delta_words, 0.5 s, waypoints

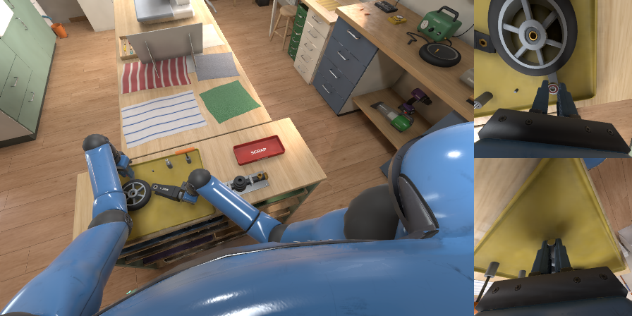R -203 803 293, -37 93 8, -22 0 -98, 13. L -478 783 390, 0 100 1, -100 0 8, 20. Base. Camera 840, 0 86 51, 100 0 0

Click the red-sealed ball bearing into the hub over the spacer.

R right 0 tipaway 0 close 13 L right 34 up 15 near 74 cw 46 close 20 B500500500
